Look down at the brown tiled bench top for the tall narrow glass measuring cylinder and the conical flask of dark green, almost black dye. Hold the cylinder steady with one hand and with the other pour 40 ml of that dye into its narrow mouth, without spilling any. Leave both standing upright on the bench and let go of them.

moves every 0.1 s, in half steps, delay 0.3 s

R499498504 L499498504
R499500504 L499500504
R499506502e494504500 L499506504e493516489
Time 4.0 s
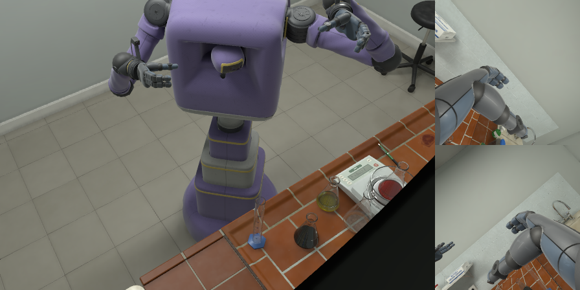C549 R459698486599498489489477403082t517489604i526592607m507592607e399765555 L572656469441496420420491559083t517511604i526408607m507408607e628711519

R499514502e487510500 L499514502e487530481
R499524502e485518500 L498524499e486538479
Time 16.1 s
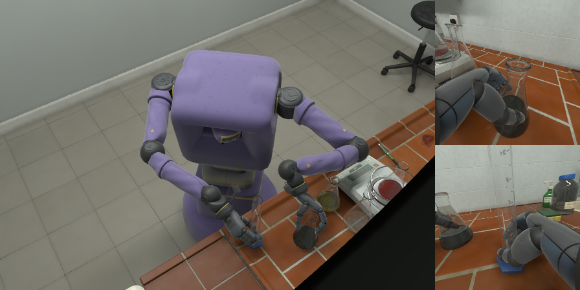C549 R524817420577563492507479402019t517524605i526559606m507559606e431795495 L568808422484571431403500523048t520495606i526431606m507431606e616791491

Rt497504499i500496499m500498499 L479426479489516474500
Rt497503499 L475428478488518471500
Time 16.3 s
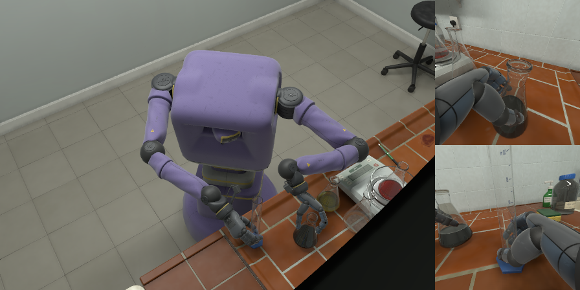C549 R524817420577563492507479402020t517523605i526559606m507559606e431795495 L567804420484571431403502524048t519495606i526431606m507431606e614789490

L471434479486518471500
L469438478486518471500t498458489
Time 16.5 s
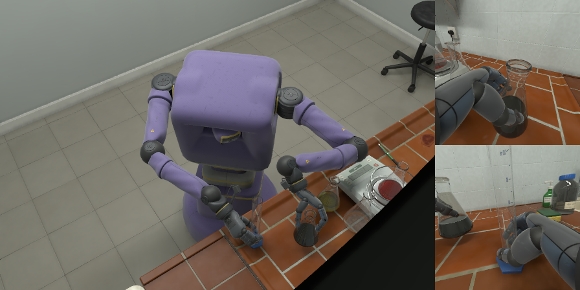C549 R524817420577563492507479402020t517523605i526559606m507559606e431795495 L566798419486570430404509528048t519495606i526431606m507431606e613787489

Rt498507498i500495498m500497499 L469442480487518469500
Rt498509498i500493498 L467446484487518469500e486474491
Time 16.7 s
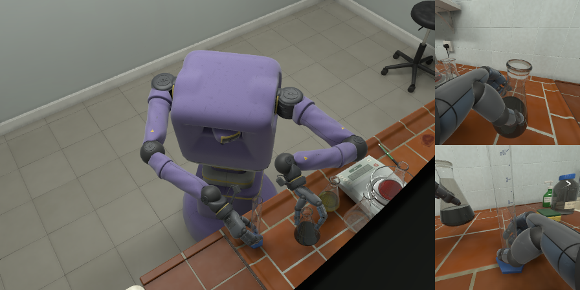C549 R524817420577563492507479402021t517522605i526559606m507559606e431796495 L563789415489568427409523535048t519495606i526431606m507431606e610783486

Rt498510498m500496499 L469450486488520471500e487476494
Rt498511498i500492498 L468452488488520471500
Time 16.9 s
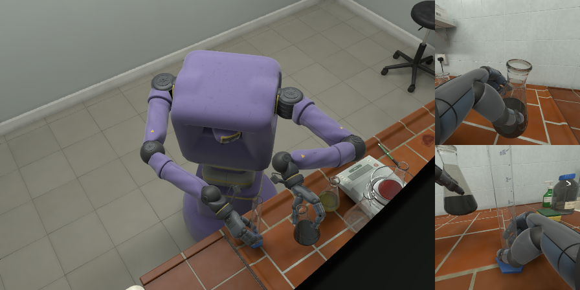C549 R524817420577563492507479402021t517522605i526559606m507559606e431796495 L559783412492565425415535539048t518495606i526431606m507431606e608781485

L468458488488518469500
Rt498509498 L467460490486518471500
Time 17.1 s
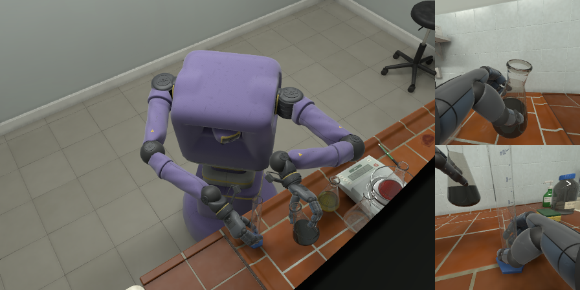C549 R524817420577563492507479402020t517523605i526559606m507559606e431795495 L557779411494563423421544542048t518495606i526431606m507431606e608779485

Rt498507498i500493498 L469464493486518471500
Rt497505498i500495498m500497499 L470468495488518469500
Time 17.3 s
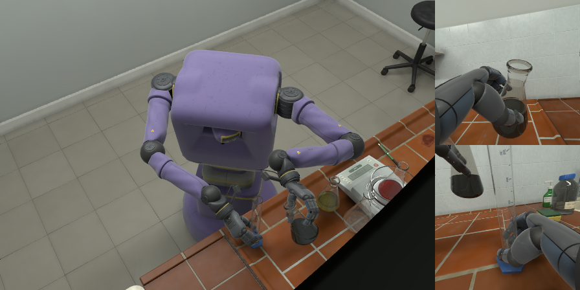C549 R524817420577563492507479402020t517523605i526559606m507559606e431795495 L553773409495560420432557546048t518495606i526431606m507431606e606777484

Rt497504499i500496499m500498499 L472470496488518469500
Rt497503499 L471474498486520471500t497458488e501490502
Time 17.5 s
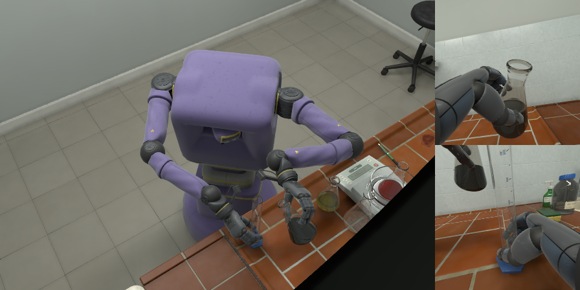C549 R524817420577563492507479402020t517523605i526559606m507559606e431795495 L550770407496557418439564547048t518495606i526431606m507431606e606776484

Rt498506499i500495499 L475478499486520471500e506488506
Rt498508498i500493498m500497499 L477480501488518471500
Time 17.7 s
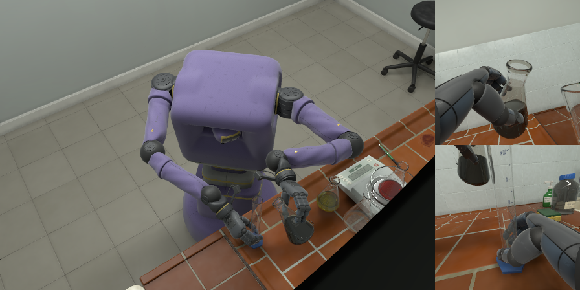C549 R524817420577563492507479402020t517523605i526559606m507559606e431795495 L547767406497554416450572548048t518495606i526431606m507431606e606775484

Rt498509498m500496499 L479482502488518469500
L480484502488518471500
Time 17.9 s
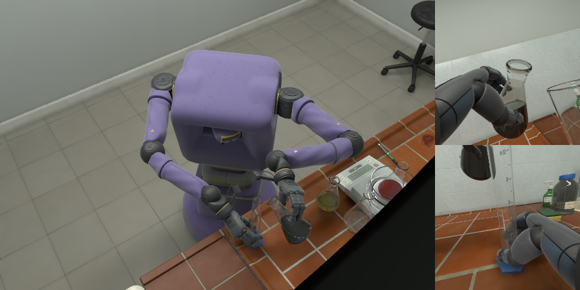C549 R524817420577563492507479402021t517522605i526559606m507559606e431795495 L544764405497550413465581547048t517495606i526431606m507431606e606773485

L483488501487518473500
L484490504489516476500
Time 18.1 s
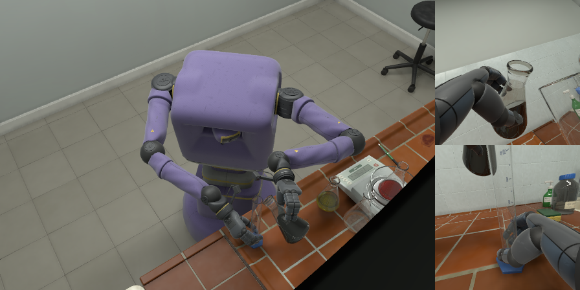C549 R524817420577563492507479402021t517523605i526559606m507559606e431795495 L542763405497547412475585546048t516495606i526431606m507431606e607773485

L491492503491512481500
L495494503494508486500t505455487i500531488m500519495
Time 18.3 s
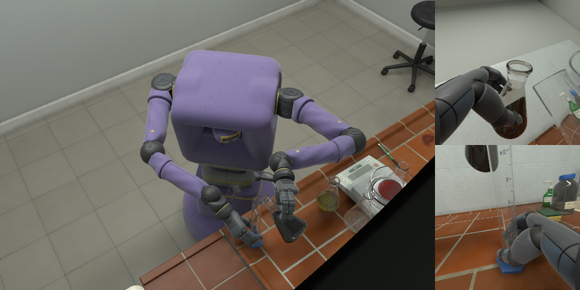C549 R524817420577563492507479402020t517523605i526559606m507559606e431795495 L540761405496544410487589544048t516495606i526431606m507431606e608773486

Lt505453486i500533487m500521495
R499500504500500500500t498507498 L497494503499502498500
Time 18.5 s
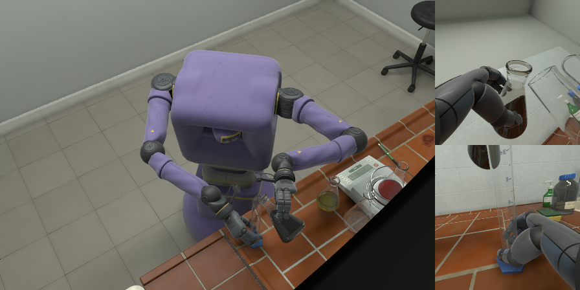C549 R524817420577563492507479402020t517523605i526559606m507559606e431795495 L538761405494540409499591541048t516495606i526431606m507431606e609773487

hold
hold
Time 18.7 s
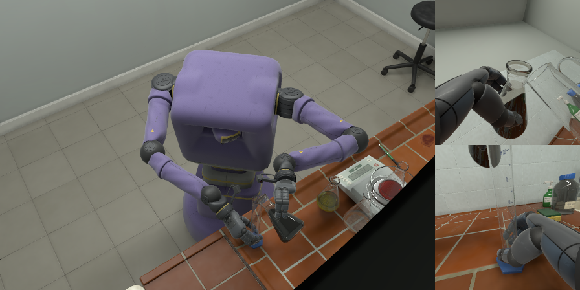C549 R524817420577563492507479402020t517523605i526559606m507559606e431795495 L538760405493539408506592538048t518495606i526432606m507432606e610773487

Lt500451485i500532487m500520495
hold
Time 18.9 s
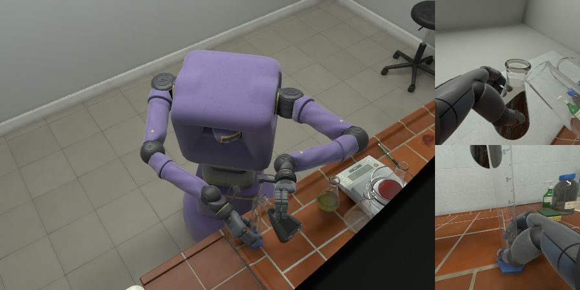C549 R524817420577563492507479402020t517523605i526559606m507559606e431795495 L538760405493539408507592538047t521496606i526433607m507433607e610773487

hold
Rt498509498
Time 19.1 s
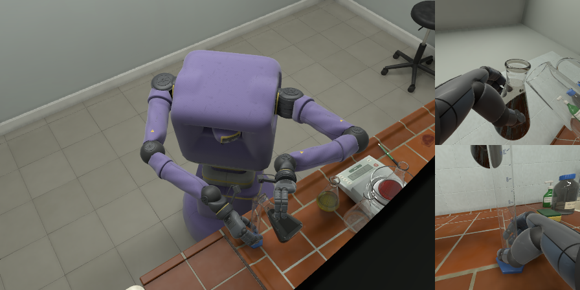C549 R524817420577563492507479402020t517523605i526558606m507559606e431795495 L538760405493539408507592538047t521496606i526434607m507434607e610773487

hold
hold
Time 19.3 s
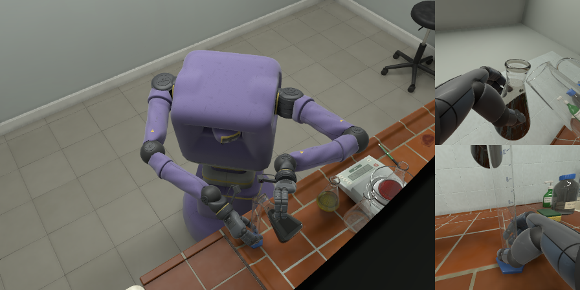C549 R524817420577563492507479402020t517522605i526558606m507558606e431795495 L538760405493539408506592538047t521496606i526434607m507434607e610773487

hold
hold
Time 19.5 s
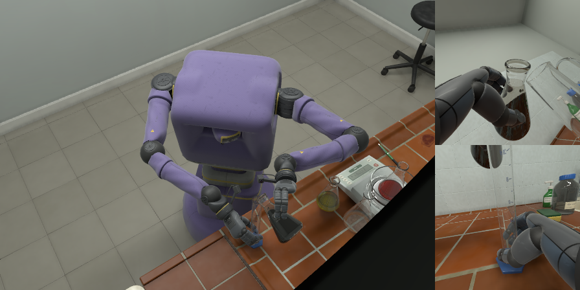C549 R524817420577563492507479402020t517523605i526558606m507559606e431795495 L538760405493539408506592538047t521496606i526434607m507434607e610773487

hold
Rt498508498 L499498504498500493500
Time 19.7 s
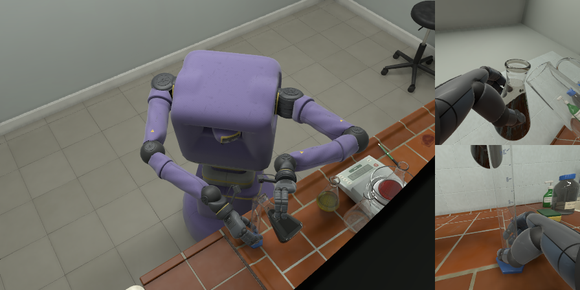C549 R524817420577563492507479402020t517523605i526558606m507559606e431795495 L538760405493539408506592538047t521496606i526434607m507434607e610773487

L498500506495502488500
L498500506493502488500
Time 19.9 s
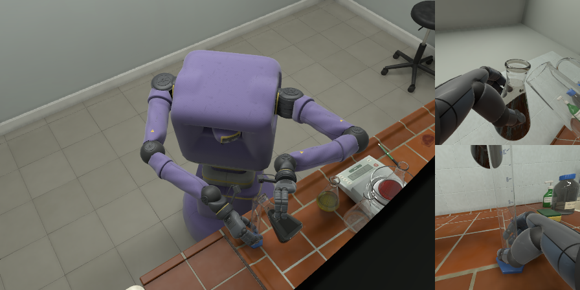C549 R524817420577563492507479402020t517523605i526558606m507559606e431795495 L538760405493539408506592538047t521496606i526434607m507434607e610773487

L498498506491502489500
L498496506488500490500
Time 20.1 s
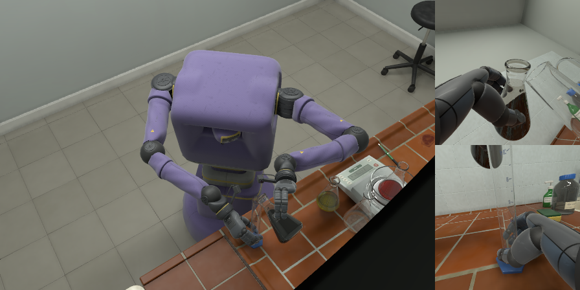C549 R524817420577563492507479402020t517523605i526558606m507559606e431795495 L538761405494538408509592538047t521496606i526434607m507434607e611773488

L498494506488500492500
L499492504490500493500e500498500
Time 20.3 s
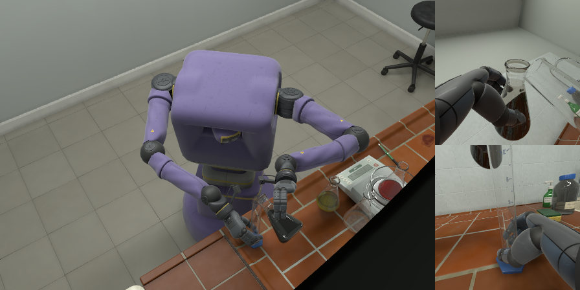C549 R524817420577563492507479402020t517523605i526558606m507559606e431795495 L538761405495536407514593535047t521496606i526434607m507434607e611774488

L499490504492500491500
L499488504494500494500
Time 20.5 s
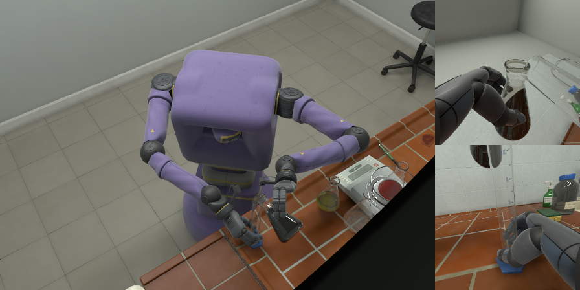C549 R524817420577563492507479402020t517523605i526558606m507559606e431795495 L538761405496533406516593532047t521496606i526434607m507434607e611774488

L497492503495500496500
L497494503
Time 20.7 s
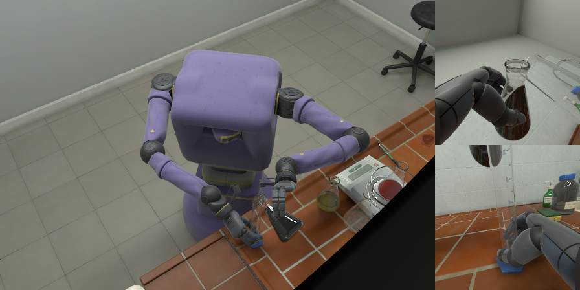C549 R524817420577563492507479402020t517523605i526558606m507559606e431795495 L538760405497529404519594528047t521496606i526434607m507434607e612774488

L497494503499500498500
hold
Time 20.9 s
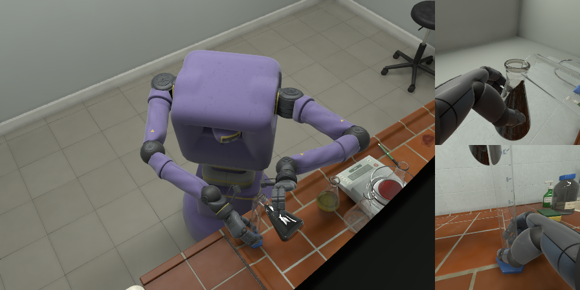C549 R524817420577563492507479402020t517523605i526558606m507559606e431795495 L538759405497528404521594526047t521496606i526434607m507434607e612774489

L499496504498500499500
L499496504
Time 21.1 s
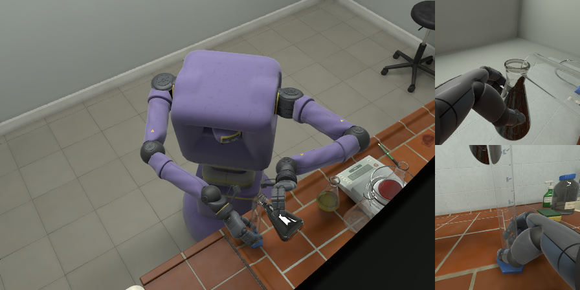C549 R524817420577563492507479402020t517523605i526558606m507559606e431795495 L538759405497527404522594526047t521496606i526434607m507434607e612774488

L499494504498500499500
hold
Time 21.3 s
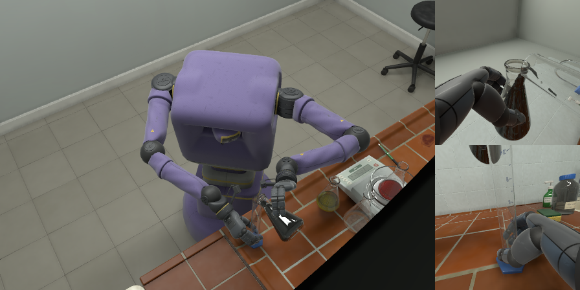C549 R524817420577563492507479402020t517523605i526558606m507559606e431795495 L538759405498527404522594525047t521496606i526434607m507434607e612774488

Rt501508498
L497496503
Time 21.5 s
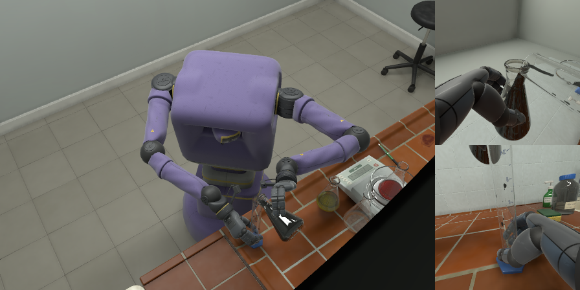C549 R524817420577563492507479402020t517523605i526558606m507559606e431795495 L538759405497526404522594525047t521496606i526434607m507434607e612774488

hold
hold
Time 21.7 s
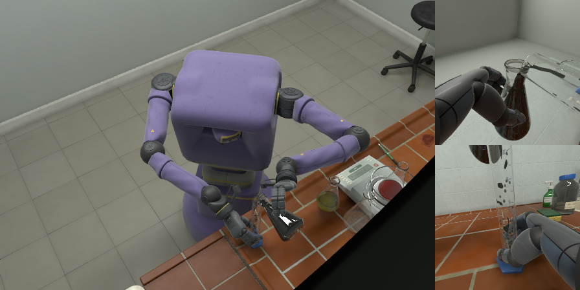C549 R524817420577563492507479402020t517523605i526558606m507559606e431795495 L538759405498526403522594525047t521496606i526434607m507434607e612774489

hold
hold
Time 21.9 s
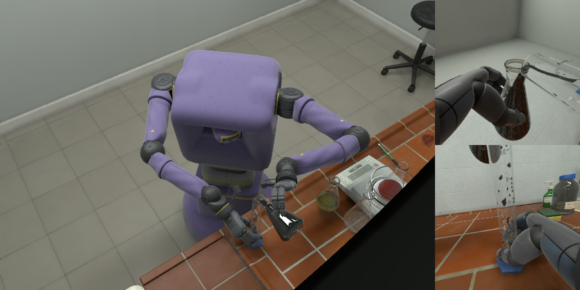C549 R524817420577563492507479402020t518523605i526558606m507558606e431795495 L538759405498526403522594525047t521496606i526434607m507434607e612774488

L499494504499500498500
L499494504497500497500
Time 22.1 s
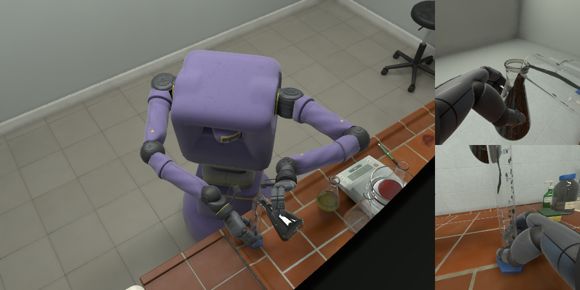C549 R524817420577563492507479402020t518523605i526558606m507558606e431795495 L538759405498526403522594525047t521496606i526434607m507434607e612774488

hold
L497496503
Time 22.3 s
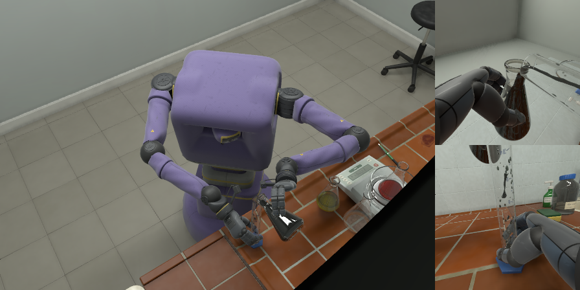C549 R524817420577563492507479402020t518523605i526558606m507558606e431795495 L538759405498526403523594525047t521496606i526434607m507434607e612774488

hold
L497494503498500499500
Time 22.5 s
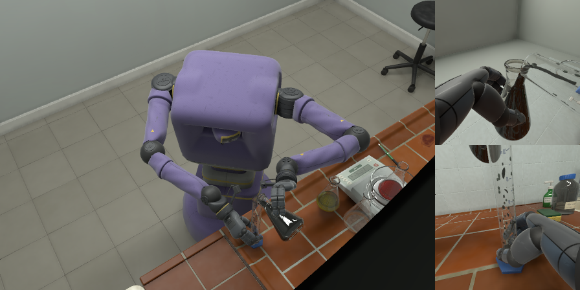C549 R524817420577563492507479402020t518523605i526558606m507558606e431795495 L538759406498525403523594524047t521496606i526434607m507434607e612774489

L499494504
hold
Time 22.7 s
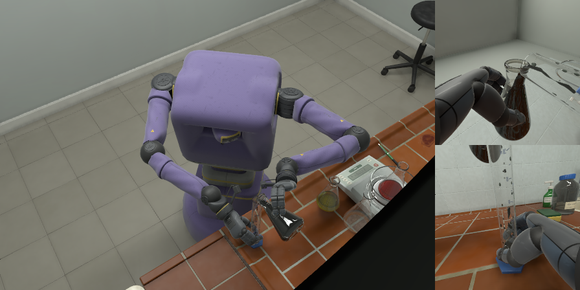C549 R524817420577563492507479402020t518523605i526558606m507558606e431796495 L538759406498525403524594524047t521496606i526434607m507434607e612774488

Rt498508498 L499496504499500498500
hold
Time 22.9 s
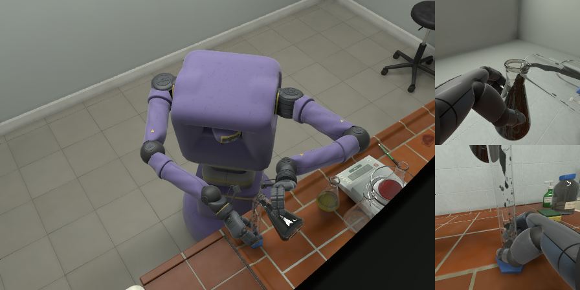C549 R524817420577563492507479402020t518523605i526558606m507558606e431796495 L538759405498524403524594523047t521496606i526434607m507434607e612774488

hold
L497494503498500499500
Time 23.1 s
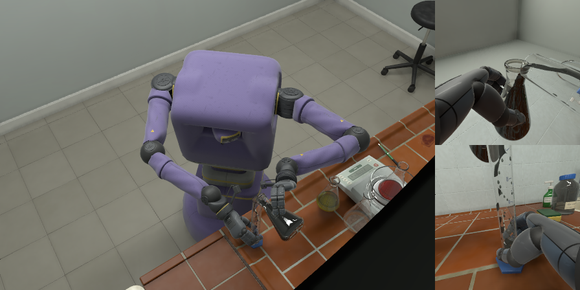C549 R524817420577563492507479402020t518523605i526558606m507558606e431796495 L538759406498524403524594523047t521496606i526434607m507434607e612774488

hold
L499494504498500499500
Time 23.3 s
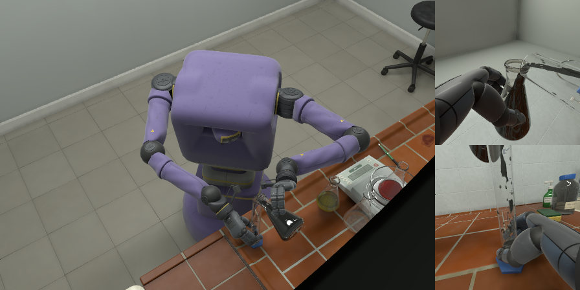C549 R524817420577563492507479402020t518523605i526558606m507558606e431796495 L538759406498524403525594523047t521496606i526434607m507434607e612774489

L499494504
hold
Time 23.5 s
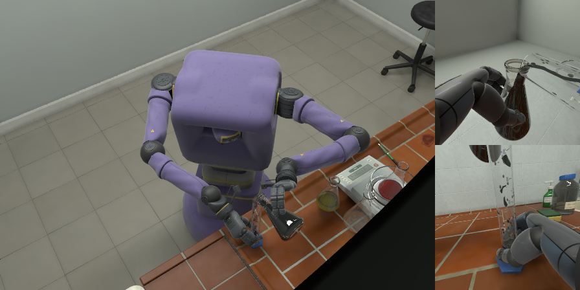C549 R524817420577563492507479402020t518523605i526558606m507558606e431796495 L538758406498524403525594522047t521496606i526434607m507434607e612774488

hold
hold
